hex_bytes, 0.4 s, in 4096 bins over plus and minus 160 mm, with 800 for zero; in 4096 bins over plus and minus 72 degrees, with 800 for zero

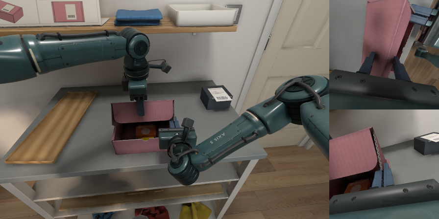R 30 375 417, -8 12 99, 100 2 8, 2. L -78 313 416, -2 100 10, 11 10 -99, 45. Base. Head -8 38. Camera 1300, 0 62 79, 100 0 0

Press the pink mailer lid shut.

7FF801805806802801DA87F87E680F873805802A78800800800800800
